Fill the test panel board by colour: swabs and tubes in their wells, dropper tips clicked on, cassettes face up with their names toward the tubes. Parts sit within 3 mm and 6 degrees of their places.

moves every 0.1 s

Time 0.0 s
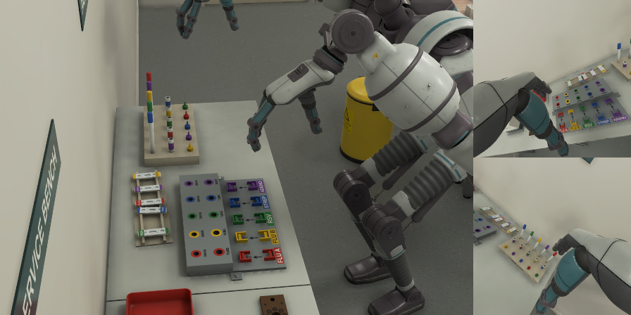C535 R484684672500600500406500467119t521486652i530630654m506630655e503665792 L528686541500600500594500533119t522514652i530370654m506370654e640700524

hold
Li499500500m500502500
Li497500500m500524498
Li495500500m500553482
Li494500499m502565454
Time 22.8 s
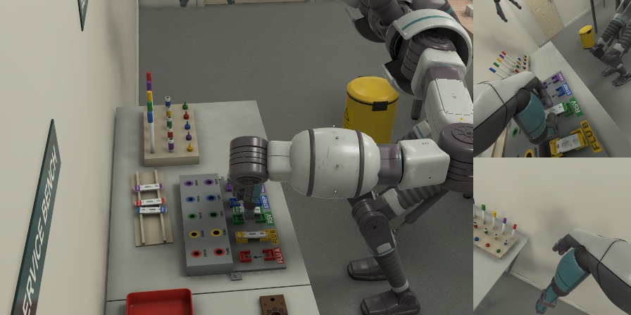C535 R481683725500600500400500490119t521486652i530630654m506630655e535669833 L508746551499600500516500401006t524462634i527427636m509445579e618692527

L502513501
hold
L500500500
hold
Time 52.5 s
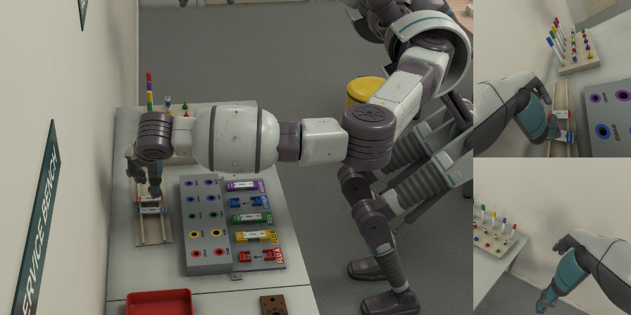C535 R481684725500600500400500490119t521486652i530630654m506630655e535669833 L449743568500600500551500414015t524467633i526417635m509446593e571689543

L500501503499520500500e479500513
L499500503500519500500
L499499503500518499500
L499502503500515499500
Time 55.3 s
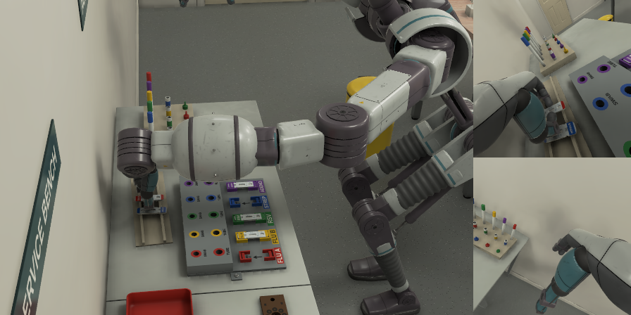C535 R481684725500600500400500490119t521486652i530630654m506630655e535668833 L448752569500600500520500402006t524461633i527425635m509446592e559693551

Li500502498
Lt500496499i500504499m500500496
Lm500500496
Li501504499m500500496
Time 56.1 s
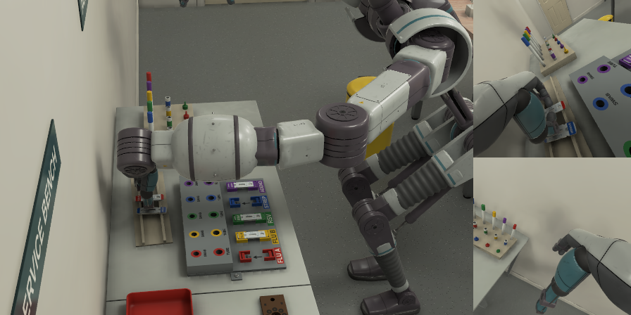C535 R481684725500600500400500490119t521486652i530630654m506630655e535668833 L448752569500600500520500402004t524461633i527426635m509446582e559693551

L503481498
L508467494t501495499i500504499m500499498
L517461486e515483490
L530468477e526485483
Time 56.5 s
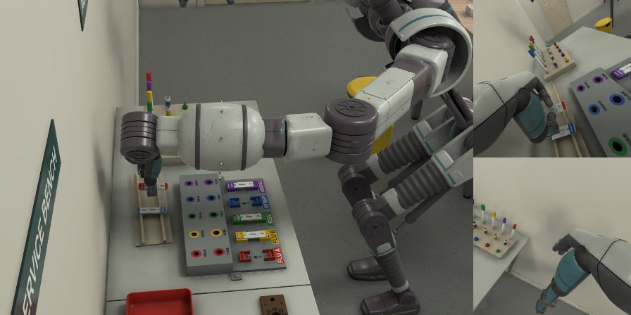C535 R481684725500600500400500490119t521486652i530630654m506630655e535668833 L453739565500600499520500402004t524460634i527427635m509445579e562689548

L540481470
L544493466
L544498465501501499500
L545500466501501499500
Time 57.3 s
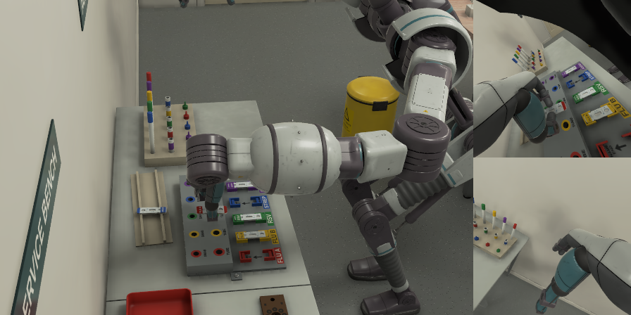C535 R481684725500600500400500490119t521486652i530630654m506630655e535669833 L489736537499600500519500402004t524460634i527427635m509445579e595689532

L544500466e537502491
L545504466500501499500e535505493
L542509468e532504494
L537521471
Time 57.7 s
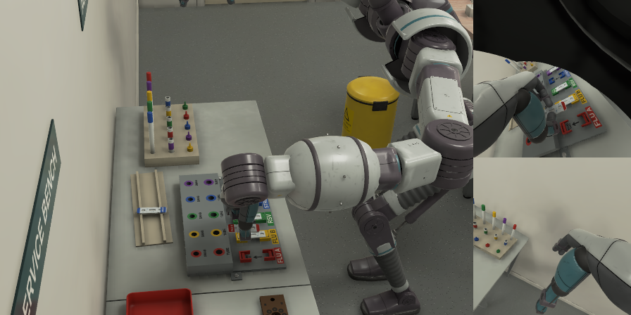C535 R481684725500600500400500490119t521486652i530630654m506630655e535669833 L507739523500600500518500402004t524460634i527427635m509445579e610690529

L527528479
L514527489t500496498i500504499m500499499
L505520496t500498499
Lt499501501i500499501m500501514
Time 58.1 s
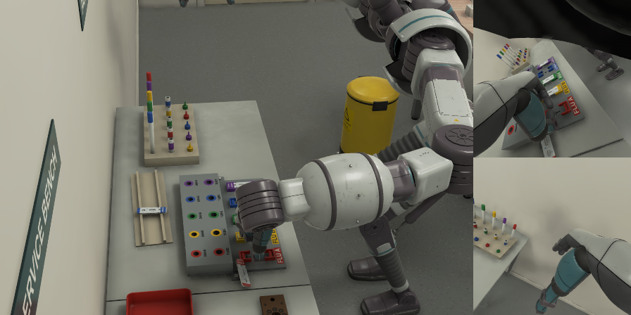C535 R481684725500600500400500490119t521486652i530630654m506630655e535669833 L512749518500600500518500402000t525455632i528431634m509444579e616693528

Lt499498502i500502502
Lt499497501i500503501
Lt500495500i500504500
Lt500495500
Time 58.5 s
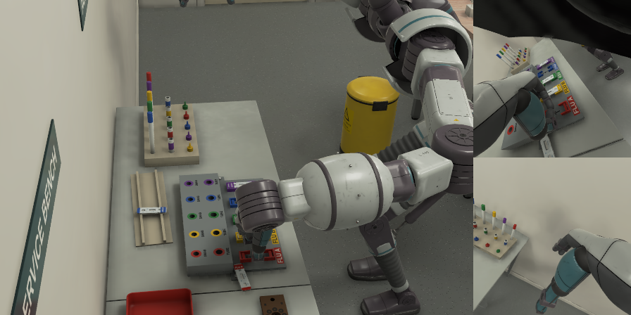C535 R481684725500600500400500490119t521486652i530630654m506630655e535669833 L512748518500600500518500402000t524452633i528434636m509445593e616693528

Lt500496500
L500497500500498500500t500501500i500499500
L500491499501493500500t500507500i499494500
L500485497502485501500t500513501i498486500
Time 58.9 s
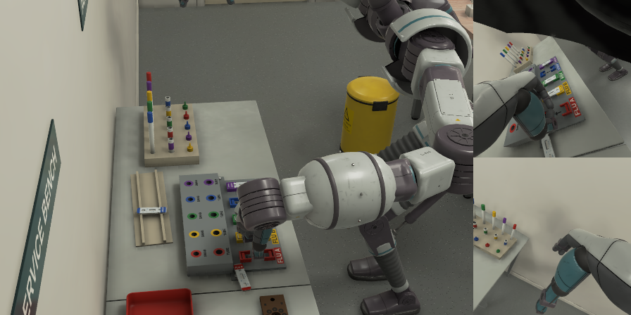C535 R481684725500600500400500490119t521486652i530630654m506630655e535669833 L512747518500600500522500402000t524453633i527432636m509445593e617693528

L499483494503475501500t500515500i498484499
L497485491504468501500
L496490489505465501500
L495494487505464502500
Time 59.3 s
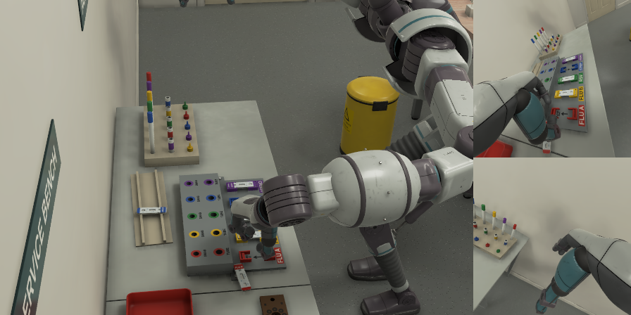C535 R481684725500600500400500490119t521486652i530630654m506630655e535669833 L510741515498600506564506423017t524468633i525416635m509445593e627693527

L495497487505464502500
L496499487505464502500
L496500487504464502500
L496501487504464503500
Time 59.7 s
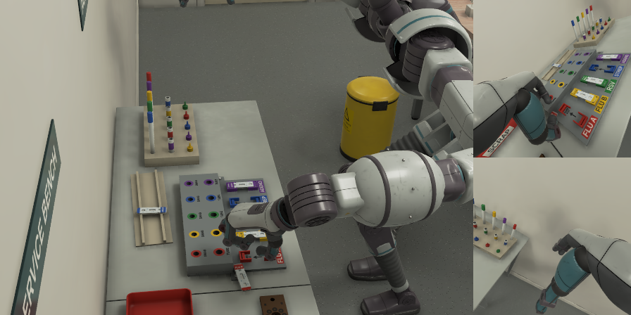C535 R481684725500600500400500490119t521486652i530630654m506630655e535669833 L508740510493599510593510465017t524468633i525416635m509445593e639694527

L495503487504464503500e528503502
L495505487504464502500e523503502
L495507487504464502500e518501502
L495508488504467502500e514500502
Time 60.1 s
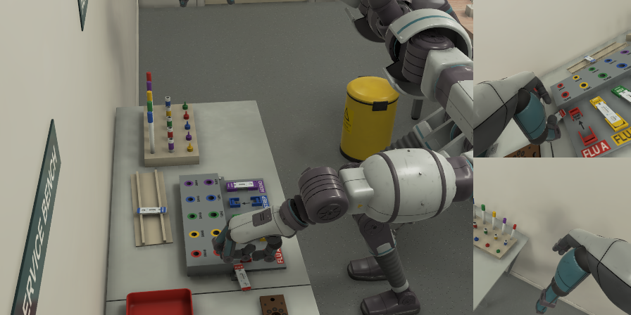C535 R481683725500600500400500490119t521486652i530630654m506630655e535669833 L505742504486598512598513515017t524468633i525416635m509445593e648694528

L496510490503474502500
L496508493501482501500
L498505496500491501500
hold
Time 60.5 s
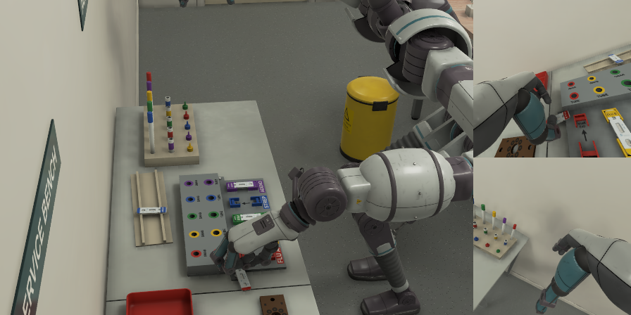C535 R481684725500600500400500490119t521486652i530630654m506630655e535669833 L504745502482598511592513536017t524468633i525416635m509445593e650694528

hold
hold
L500509500499500498500
L500517501499500496500
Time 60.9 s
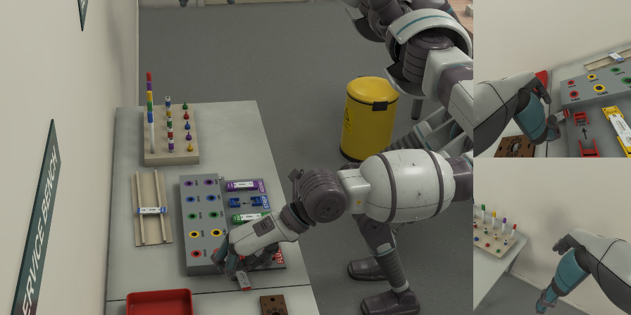C535 R481684725500600500400500490119t521486652i530630654m506630655e535669833 L504747502483598510592512536017t524468633i525416635m509445593e650694528

L500522501499500496500
L501520500
L501515500
L500508500
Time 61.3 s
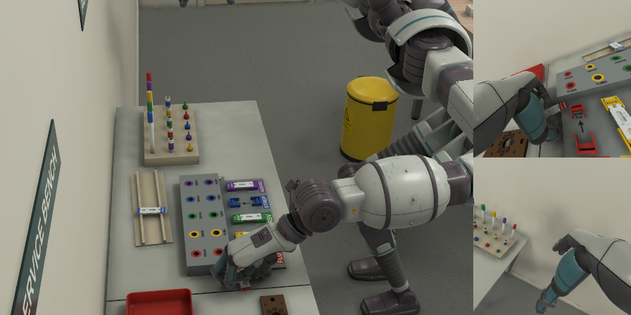C535 R481684725500600500400500490119t521486652i530630654m506630655e535669833 L505754502486599509593510536017t524468633i525416635m509445593e649694528

L500503500500500499500
hold
hold
Lt500498500i500501501
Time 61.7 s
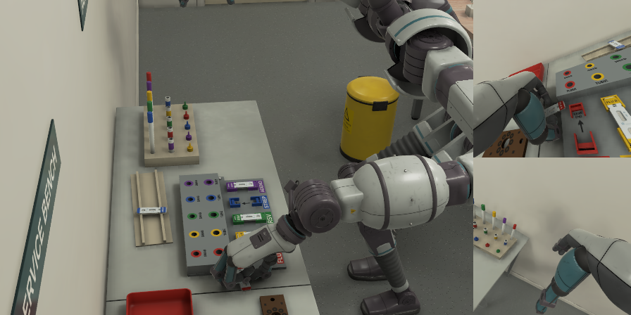C535 R481684725500600500400500490119t521486652i530630654m506630655e535669833 L505754502487599509593509536017t524468633i525416635m509445593e648694528

Lt500495500i500504501
Li500505500
Li501506500
Li501505500
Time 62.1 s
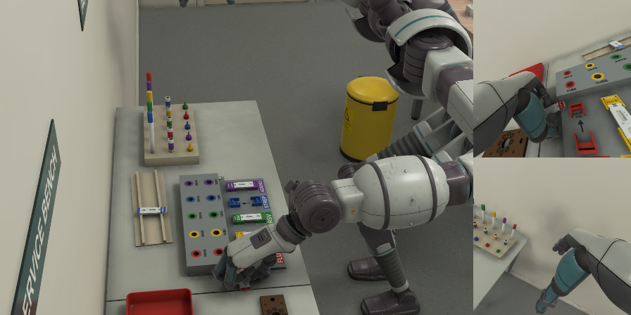C535 R481684725500600500400500490119t521486652i530630654m506630655e535669833 L505755502487599509593509536009t524463633i526421636m509445593e648694528

Lt500499500i500505500
L500500501t500498500i500506500
Lt500497500i501506499
Lt500501499i500502498
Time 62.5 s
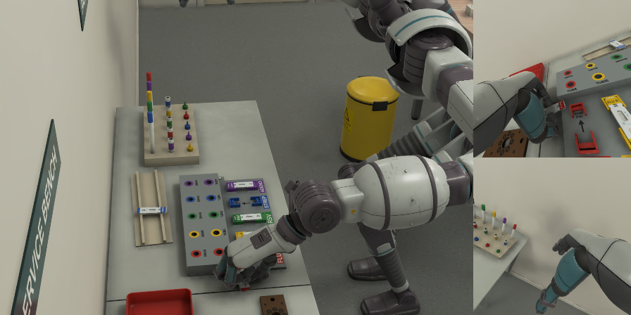C535 R481684725500600500400500490119t521486652i530630654m506630655e535669833 L505754502487599509593509536007t524462634i526424637m509445593e648694528

Lt501499498i501504497m500500498
Lt501497498i501505497m500501496
hold
Li501506498m500500496
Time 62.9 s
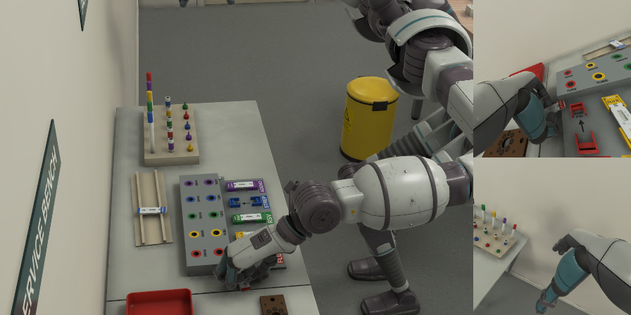C535 R481684725500600500400500490119t521486652i530630654m506630655e535669833 L505755502487599509593509536006t524461632i526424636m509446589e648694528

Lm500500496
Lm500500496
L500499502t500497499m500500496
L500494502i501506497m500500496
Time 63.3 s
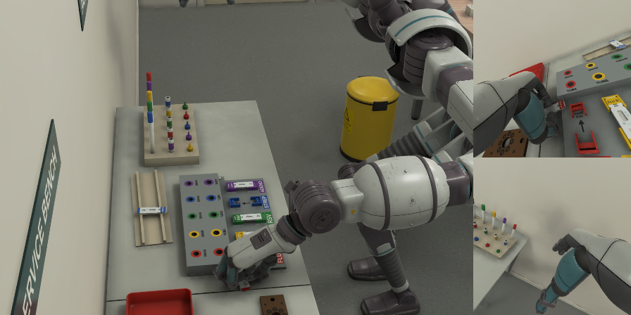C535 R481684725500600500400500490119t521486652i530630654m506630655e535669833 L505754502487599509593509536006t524461632i526424636m509446584e648694528

L502487502m500500496
L511476504m500500497
L522471507t500497500i501503499m500499498
L534479516500499500500t500498500m500499501e537502508
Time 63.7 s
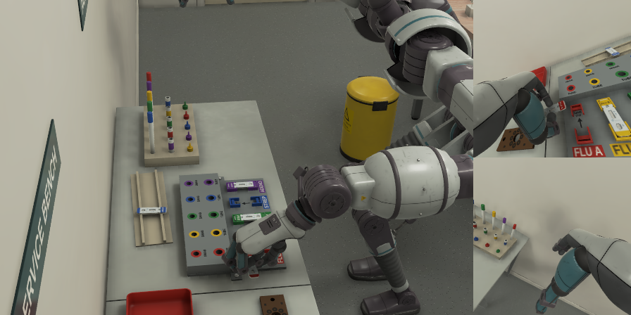C535 R481684725500600500400500490119t521486652i530630654m506630655e535669833 L511745504487599509593509536006t524462633i527426635m509445580e653693529

L538491523500497500500m500500503
L528499521500490499500t500497499i500503499
L515501514500484498500
L505501510500481498500t500496498m500500499
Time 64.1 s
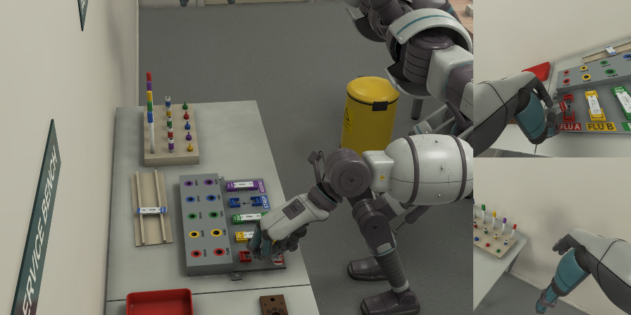C535 R481683725500600500400500490119t521486652i530630654m506630655e535669833 L521744511486599506586509551005t524462633i527428635m509445583e666693532

L503501508500480497500m500499498
L503501508500480497500t501495498i501503499m500499497
L503500508500480498500e490504497
L501500508499480498500m500500498e487504496
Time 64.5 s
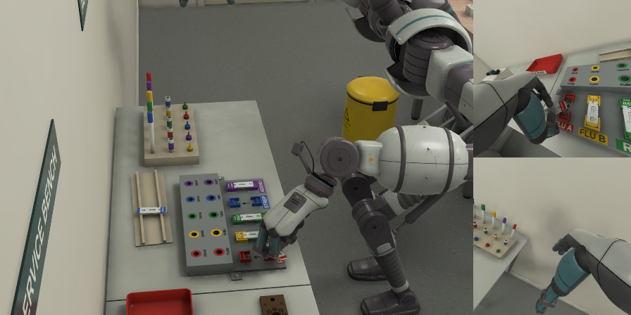C535 R481684725500600500400500490119t521486652i530630654m506630655e535669833 L523744514488599503568506573005t524461633i527428635m509444580e664693532

L499501508499481498500
L498503507499481497500
L498503506500480497500
L496503506500480497500
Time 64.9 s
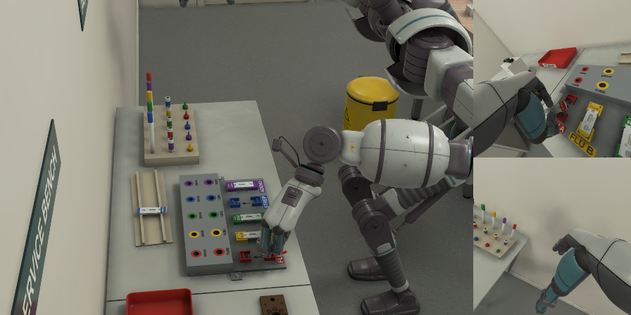C535 R481684725500600500400500490119t521486652i530630654m506630655e535669833 L522745517490600499545505589005t524461633i528428635m509445579e657693530

L495504506500480497500
L493504505499480497500
L492504504499480497500
L492504503499481497500
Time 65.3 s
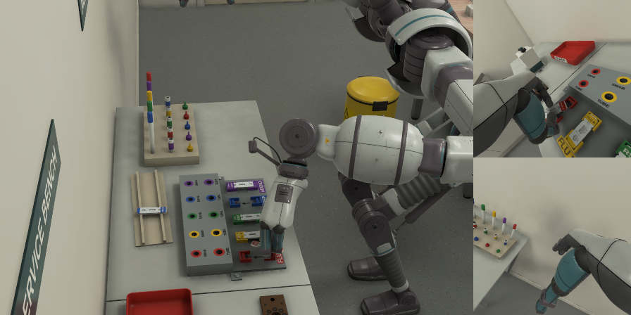C535 R481684725500600500400500490119t521486652i530630654m506630655e535669833 L520747518494600496518505598005t524461633i528428635m509445579e645693528

L492504502500481497500
L491505502500480497500
L491505502500481497500
L491505501499484497500
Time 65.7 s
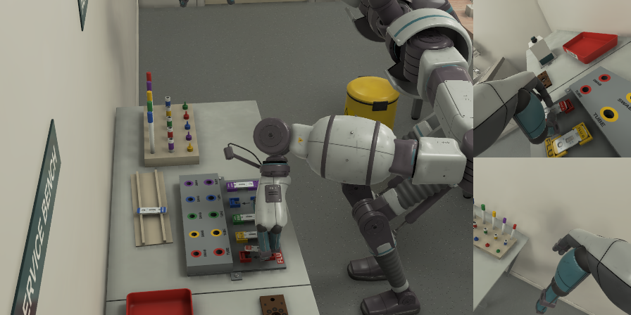C535 R481684725500600500400500490119t521486652i530630654m506630655e535669833 L517748519498600495491505599005t524461633i528428635m509445579e631694527

L492503500499488498500
L495502501
L499501500500498499500t500497499i499501500m500500501
Lt500498499m500500503
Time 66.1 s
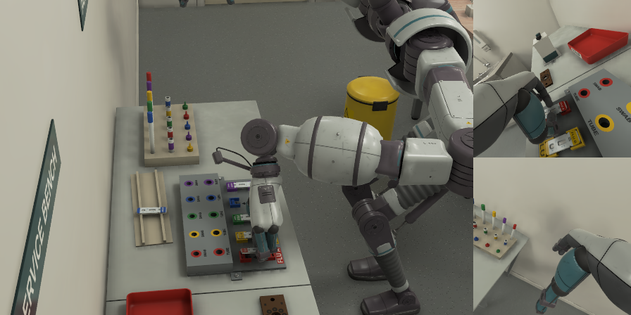C535 R481684725500600500400500490119t521486652i530630654m506630655e535669833 L516749519500600494483506598005t524461634i527427635m509445579e624695527

L500500500i500501500m500501504
L499500500501500500500m500501504
L499501499504501502500
L500502497506502503500
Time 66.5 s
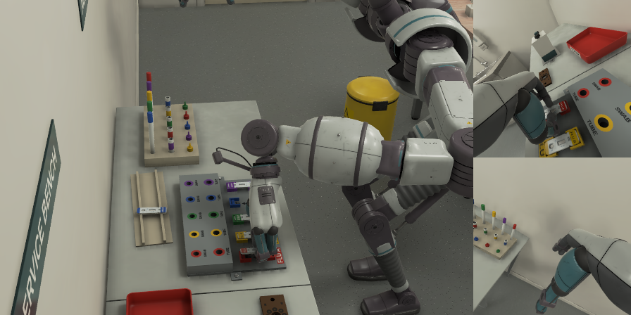C535 R481684725500600500400500490119t521486652i530630654m506630655e535669833 L515750519498600498484502599005t524461634i527427635m509446584e624695527

L501502496505502502500
L501501498503501501500
L500503500501500501500
L499504500
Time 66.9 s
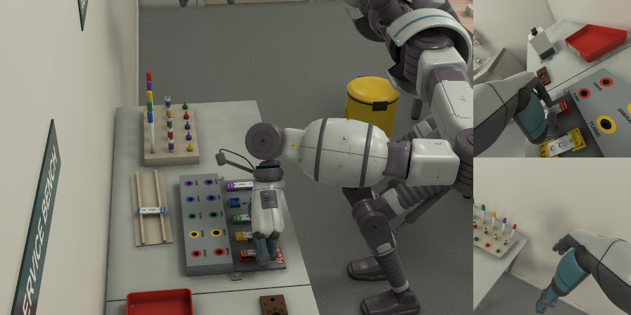C535 R481684725500600500400500490119t521486652i530630654m506630655e535669833 L515751518497600502485498599005t524461634i527427635m509446584e627694527

L499504500
L500503500
L501502501
L501502501t501497499m500500501
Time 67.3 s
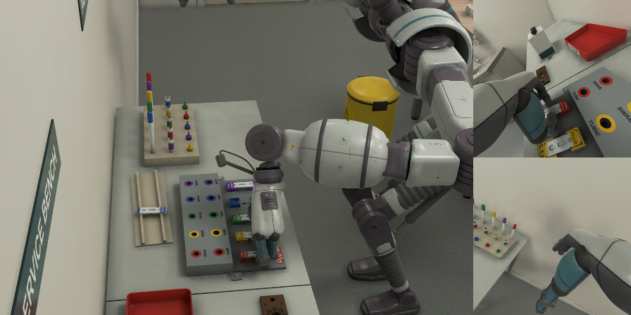C535 R481684725500600500400500490119t521486652i530630654m506630655e535669833 L515751518497600502485498599005t524461633i527427635m509446584e627694527

L501502502
hold
Li500503499m500500499
L500501499t500497499m500499498
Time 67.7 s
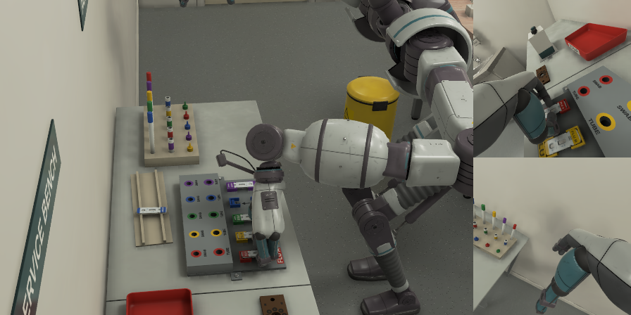C535 R481684725500600500400500490119t521486652i530630654m506630655e535669833 L516751519497600502485498599005t524461633i527426636m509446584e627694527

Lm500499497
Lt500496498i501504498m500499497
Lm500500497
hold
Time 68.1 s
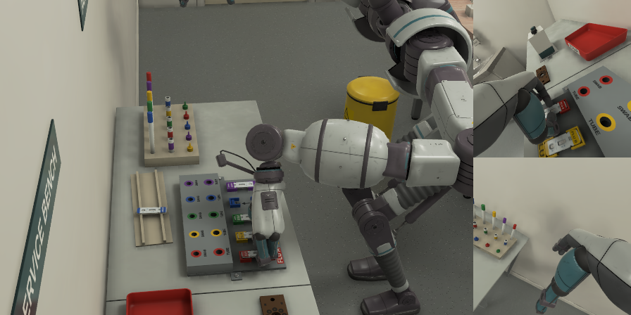C535 R481684725500600500400500490119t521486652i530630654m506630655e535669833 L516751519497600502485498599005t524461633i527427635m509445580e627695527

Lm500500498
hold
L499501501
hold
hold
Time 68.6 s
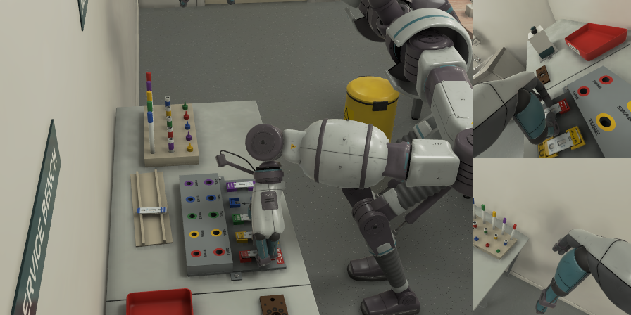C535 R481684725500600500400500490119t521486652i530630654m506630655e535669833 L516751519497600502484498599005t524461633i527427635m509445579e627695527

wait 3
Lt500498499i500502499
Lt499500500i500501500
Lt500501500i500499500
Lt500501500
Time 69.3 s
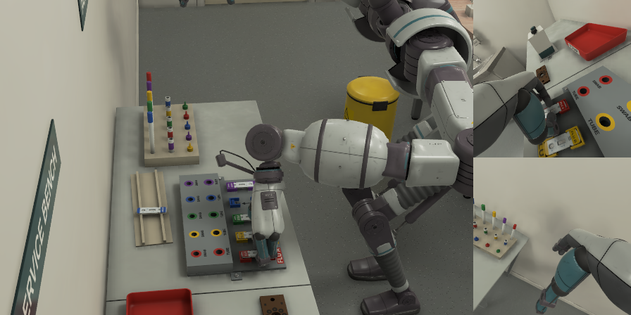C535 R481684725500600500400500490119t521486652i530630654m506630655e535669833 L516752519497600502485498599006t524462633i527426635m509445579e627695527

Lt500502500i500499500
L500500500i500499500
Lt500505500i499495499m500500501
Lt501507500i499489499m500501506
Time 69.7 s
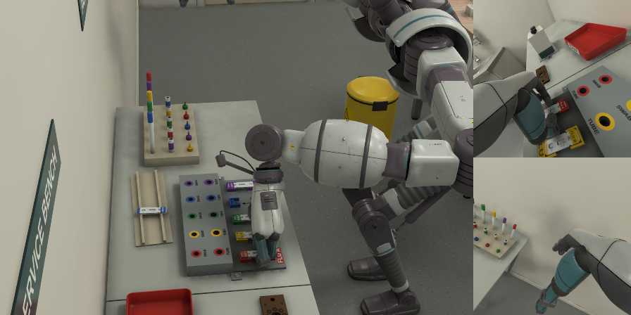C535 R481684725500600500400500490119t521486652i530630654m506630655e535669833 L515752519497600502485498599010t524464633i527424635m509445579e627695527

Lt501504500i499492500m500500507
Lt500501501m500500507
Lm500500507
L500499500m500501506
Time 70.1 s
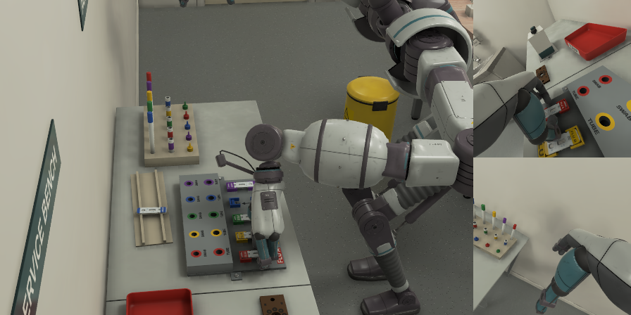C535 R481684725500600500400500490119t521486652i530630654m506630655e535669833 L515752519497600502485498599017t524468633i526416635m509445588e627695527

L500497500
L500495500m500500502
L500491500500502500500
L499485501500505500500
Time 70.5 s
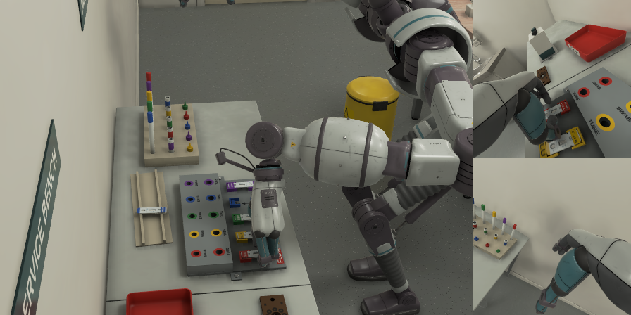C535 R481684725500600500400500490119t521486652i530630654m506630655e535669833 L515750519497600501486498599017t524468633i526416635m509446592e627694527

L492480505500513500500
L480478511500525500500
L472481516499534499500
L470488517499538500500
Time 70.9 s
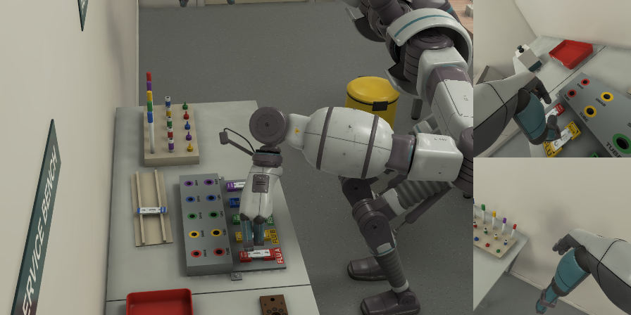C535 R481684725500600500400500490119t521486652i530630654m506630655e535669833 L510742522498600502510498599017t524468633i526416635m509446593e628694527

L471495517499538500500
L473499515500538500500
L474500515500538501500
L475500514500538501500
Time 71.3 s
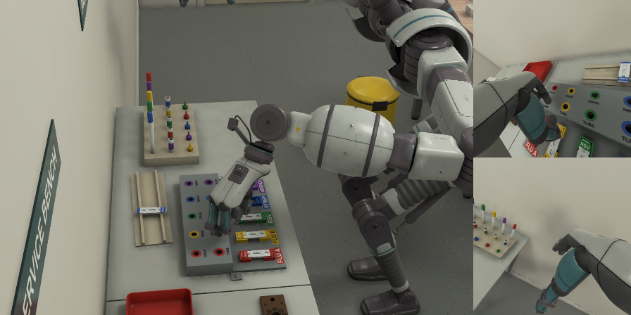C535 R481684725500600500400500490119t521486652i530630654m506630655e535669833 L497740530500600501565499576017t524468633i526416635m509446593e628694527

L476500514500538501500
L476500514500538501500
L477501513500538501500
Re501500500 L477501513501538501500e487498500
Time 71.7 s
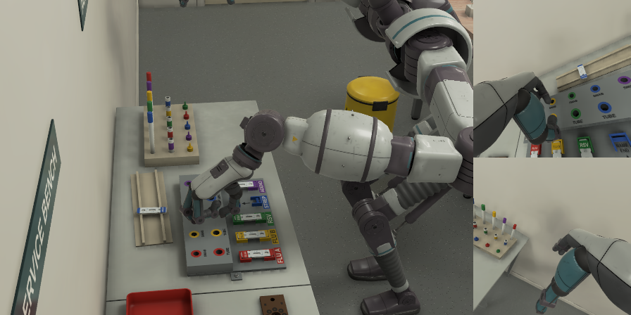C535 R481684725500600500400500490119t521486652i530630654m506630655e535669833 L488740536501600499595499531017t524468633i526416635m509446593e626694527

L476501513501538501500e481497500
L476499513502538502500
L476501514502538502500
L476501513502538502500
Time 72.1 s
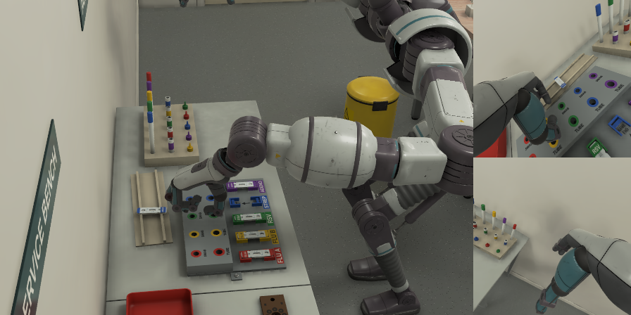C535 R481684725500600500400500490119t521486652i530630654m506630655e535669833 L479740541499600500598501478017t524468633i526416635m509446593e616694528

L475501514502538502500
L475501514502538501500
L474503515502538501500e443502513
L472504516502538501500
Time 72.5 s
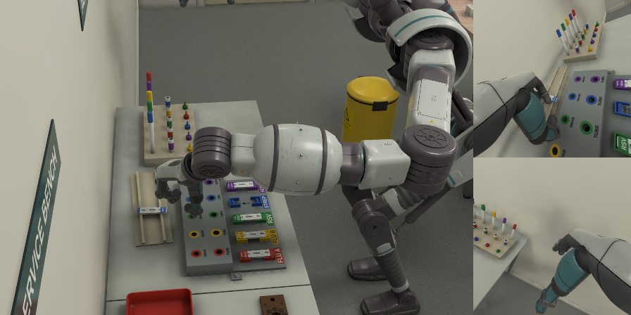C535 R481684725500600500400500490119t521486652i530630654m506630655e535669833 L468740547498600504572504431017t524468633i526416635m509446593e596695532

L470503517501537501500
L468505519501537501500
L469507519500534501500
L472508517500527500500
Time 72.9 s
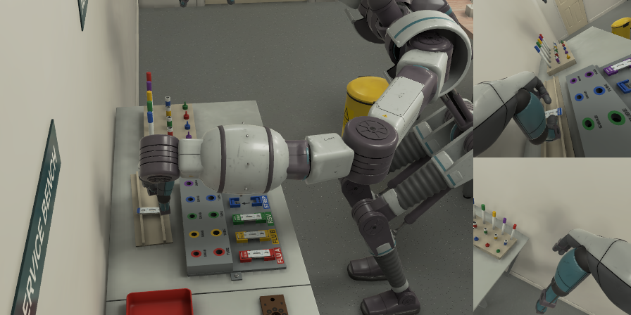C535 R481684725500600500400500490119t521486652i530630654m506630655e535669833 L456742555498600507528507404017t524468633i526416635m509446593e568697544

L480506512499517499500
L491503505499508499500
hold
hold
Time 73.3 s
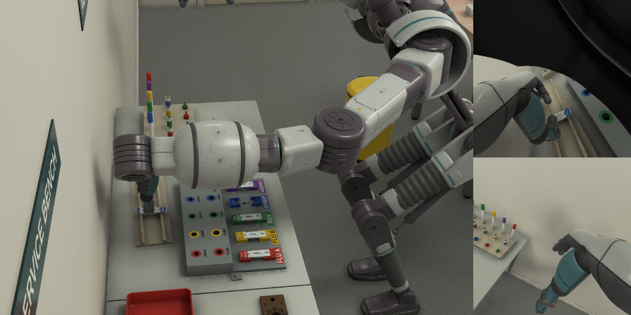C535 R481684725500600500400500490119t521486652i530630654m506630655e535669833 L451744558499600507512507401017t524468633i526416635m509446593e557698552

L500500500
L499505500500499500500
L500514499500498500500
L501521498
